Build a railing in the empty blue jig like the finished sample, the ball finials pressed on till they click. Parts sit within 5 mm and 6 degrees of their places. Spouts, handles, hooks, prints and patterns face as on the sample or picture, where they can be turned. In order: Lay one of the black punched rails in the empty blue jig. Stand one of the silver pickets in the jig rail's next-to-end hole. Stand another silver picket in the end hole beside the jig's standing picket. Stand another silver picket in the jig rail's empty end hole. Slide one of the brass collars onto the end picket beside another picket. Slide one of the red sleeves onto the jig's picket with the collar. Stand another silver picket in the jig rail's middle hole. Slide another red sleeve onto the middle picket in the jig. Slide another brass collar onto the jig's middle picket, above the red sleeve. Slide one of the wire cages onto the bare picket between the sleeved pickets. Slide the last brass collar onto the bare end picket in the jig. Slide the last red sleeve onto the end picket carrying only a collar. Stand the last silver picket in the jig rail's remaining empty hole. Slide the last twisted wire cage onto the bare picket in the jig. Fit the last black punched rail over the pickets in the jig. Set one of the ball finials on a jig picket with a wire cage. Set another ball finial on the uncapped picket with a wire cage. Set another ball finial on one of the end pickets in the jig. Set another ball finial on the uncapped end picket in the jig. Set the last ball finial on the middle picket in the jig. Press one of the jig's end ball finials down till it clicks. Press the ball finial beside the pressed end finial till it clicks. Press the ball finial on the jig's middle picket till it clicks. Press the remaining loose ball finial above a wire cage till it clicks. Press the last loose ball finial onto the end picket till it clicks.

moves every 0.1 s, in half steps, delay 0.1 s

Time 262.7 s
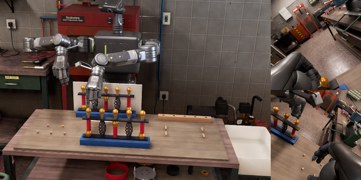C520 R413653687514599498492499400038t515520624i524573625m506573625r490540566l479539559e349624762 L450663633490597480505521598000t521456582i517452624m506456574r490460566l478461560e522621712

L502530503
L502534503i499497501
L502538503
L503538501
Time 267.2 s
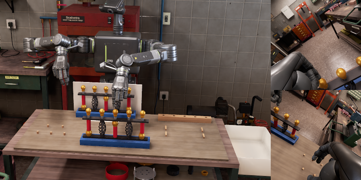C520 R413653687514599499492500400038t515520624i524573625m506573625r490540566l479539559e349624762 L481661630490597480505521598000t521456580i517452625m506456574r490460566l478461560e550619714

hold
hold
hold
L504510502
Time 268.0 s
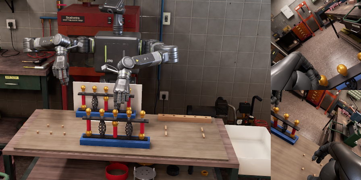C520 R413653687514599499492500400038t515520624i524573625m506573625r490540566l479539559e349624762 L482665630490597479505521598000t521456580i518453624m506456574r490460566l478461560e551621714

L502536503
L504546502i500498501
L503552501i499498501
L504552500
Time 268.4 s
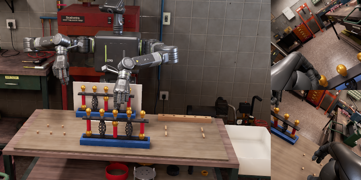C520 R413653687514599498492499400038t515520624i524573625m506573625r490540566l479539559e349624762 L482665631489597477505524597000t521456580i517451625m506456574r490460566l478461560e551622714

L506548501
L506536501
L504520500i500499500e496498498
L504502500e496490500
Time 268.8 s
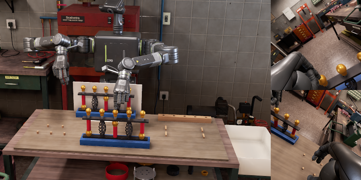C520 R413653687514599498492500400038t515520624i524573625m506573625r490540566l479539559e349624762 L482665631489597478505523597000t521456580i517452624m506456574r490460566l478461560e552622714

L504484500e497482502
L514472500i500499500
L527466502
L553478502i500499500
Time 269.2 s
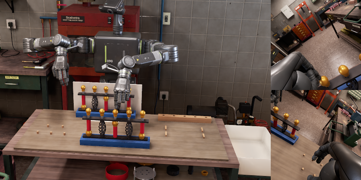C520 R413654686514599499492500400038t515520624i524573625m506573625r490540566l479539559e349624762 L484662630490597480505521598000t521456580i518454624m506456574r490460566l478461560e553619714

L570492499i500499500
L573500497
L559502496i500499500
L535500499
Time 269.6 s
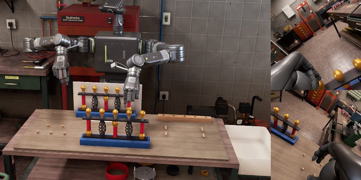C520 R413653687514599499492500400038t515520624i524573625m506573625r490540566l479539559e349624762 L496661629490597480505521598000t521456580i518455624m506456574r490460566l478461560e561620717

Li500499500
hold
hold
Li500499500
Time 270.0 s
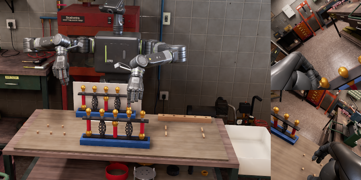C520 R413653687514599499492500400038t515520624i524573625m506573625r490540566l479539559e349624762 L498661629490597480505521598000t521456580i518455623m506456574r490460566l478461560e563620717

L503500501
L504508502
L506520501
L506528501e503508501
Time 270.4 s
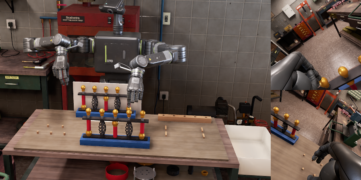C520 R413653687514599499492500400038t515520624i524573625m506573625r490540566l479539559e349624762 L498663629490597480505521598000t521456580i518455623m506456574r490460566l478461560e563621717

L504530502
L502526503
L502536503
L504544502
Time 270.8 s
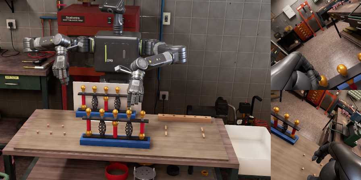C520 R413653687514599498492500400038t515520624i524573625m506573625r490540566l479539559e349624762 L498665629489597478505523597000t521457580i518455623m506456574r490460566l478461560e563622717

L504552502i499498501
L506552501
L506550501i499497501
L506538499i499496501
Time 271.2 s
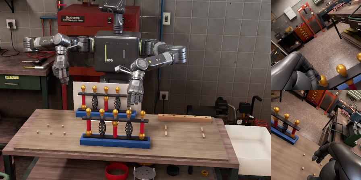C520 R413653688514599498492499400038t515520624i524573625m506573625r490540566l479539559e349624762 L498665630488597477505524597000t521456580i517454624m506456574r490460566l478461560e563623717

L506522499i499495501
L505502497
L504484500
L514474500i498495502
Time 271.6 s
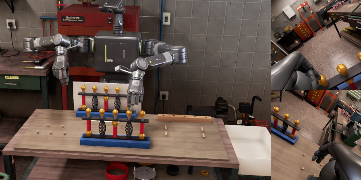C520 R413654686514599499492500400038t515520624i524573625m506573625r490540566l479539559e349624762 L498665629490597480505521598000t521456580i517453624m506456574r490460566l478461560e563622717

L529468501i499495501e515482509
L553478502i500499500e530490514
L568490500i500502499e540498520
L572500498i501504499e540504520
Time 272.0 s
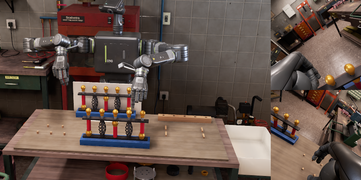C520 R413653687514599499492500400038t515520624i524573625m506573625r490540566l479539559e349624762 L506661629490597480505521598000t521456580i517451625m506456574r490460566l478461560e568620720

L559502496i501504499
L535504499
L514496500i500499500
hold
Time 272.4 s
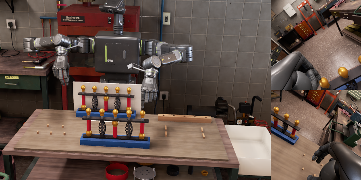C520 R413653686514599499492500400038t515520624i524573625m506573625r490540566l479539559e349624762 L514661628490597480505521598000t521456580i518454624m506456574r490460566l478461560e572621722

hold
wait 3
L499500503
hold
hold
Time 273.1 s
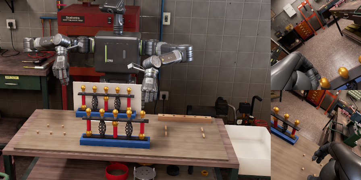C520 R413653687514599499492500400038t515520624i524573625m506573625r490540566l479539559e349624762 L514661628490597480505521598000t521456580i518452624m506456574r490460566l478461560e572621722

L501498502
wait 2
L504508502
L506518501
L506528501
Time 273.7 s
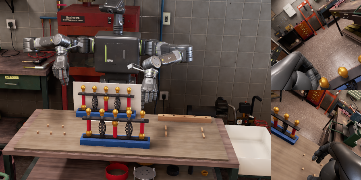C520 R413653687514599499492500400038t515520624i524573625m506573625r490540566l479539559e349624762 L514664628490597480505521598000t521456580i518452624m506456574r490460566l478461560e573621722

L504528502
L502528503i499497501
L502534503
L502544503i499497501
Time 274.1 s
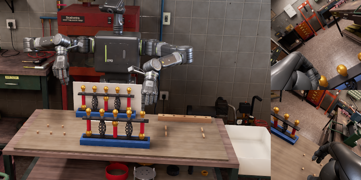C520 R413653687514599499492500400038t515520624i524573625m506573625r490540566l479539559e349624762 L514665628489597478505523597000t521456580i517450625m506456574r490460566l478461560e573623722

L504550502i500502500
hold
L506548501i500503499
L504536500
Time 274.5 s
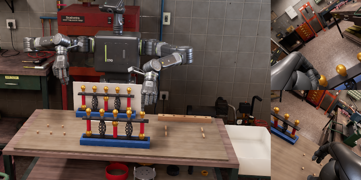C520 R413653688514599498492499400038t515520624i524573625m506573625r490540566l479539559e349624762 L514665628489597476505524597000t521456580i517451625m506456574r490460566l478461560e573624722

L506520499i500503499
L504502500i500502499e494488499
L504482500i500502499
L503464501i500502499
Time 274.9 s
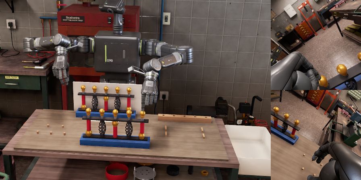C520 R413653686514599499492500400038t515520624i524573625m506573625r490540566l479539559e349624762 L515665628490597480505521598000t521456580i517454624m506456574r490460566l478461560e573622722

L502452503
L500462507
hold
Li500499500
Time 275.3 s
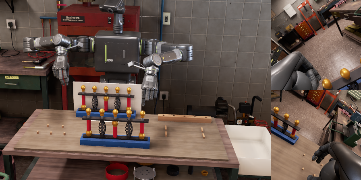C520 R413653687514599499492500400038t515520624i524573625m506573625r490540566l479539559e349624762 L515658628490597480505521598000t521456580i518455623m506456574r490460566l478461560e573620722

hold
Li500500501
L507494507
L516488518
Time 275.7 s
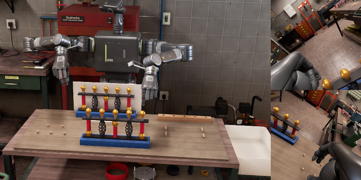C520 R413653686514599499492500400038t515520624i524573625m506573625r490540566l479539559e349624762 L515658628490597480505521598000t521456580i518454624m506456574r490460566l478461560e573619722

L530478533i500499500
L541470547i500499501
L553464559
L561460568i500501500e566484558
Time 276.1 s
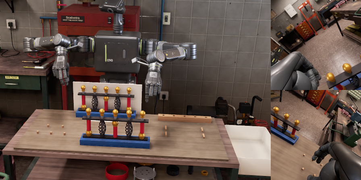C520 R413653687514599499492500400038t515520624i524573625m506573625r490540566l479539559e349624762 L522654636490597480505521598000t521456580i518453624m506456574r490460566l478461560e581618728

L566460576i500499500
L569468580
L565484575
L559504565
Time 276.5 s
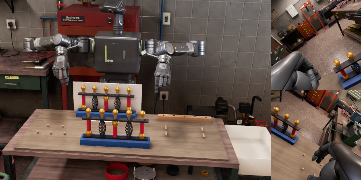C520 R413653687514599499492500400038t515520624i524573625m506573625r490540566l479539559e349624762 L534648650490597479505521598000t521456580i518452624m506456574r490460566l478461560e594617741

L542522549
L525530529
L508526514
hold
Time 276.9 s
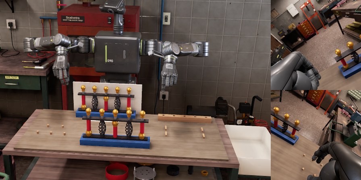C520 R414653687514599499492500400038t515520624i524573625m506573625r490540566l479539559e349624762 L540653657490597480505521598000t521456580i518452624m506456574r490460566l478461560e600621748

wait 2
L501498502
Li500502499
Lt500500508i499494502m500500504r500500501
Lt498508529i499473505m499499520r500501513l500502505
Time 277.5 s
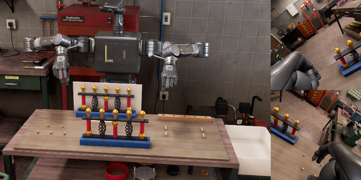C520 R414653687514599499492500400038t515520624i524573625m506573625r490540566l479539559e349624762 L540653656490597480505521598000t521456582i517452624m506456575r490460566l478461560e600621748

Lt495533542i501455503m498478542r499493537l500500526
Lt495551533i503457499m498445544r498456553l497475546
Lt496545515i504467496m499447529r498439541l493440537
Lt498528500i503483496m500460508r499448517l494440516
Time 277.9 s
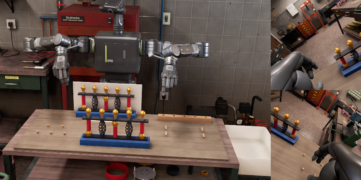C520 R413653687514599499492500400038t515520624i524573625m506573625r490540566l479539559e349624762 L540654656490597480505521598065t516494625i519406627m504421623r488438617l475451600e600621748

Lm500482500r500471500l498460496
Lm500492499r500487498l500485494
Lt500502500l500494497
hold
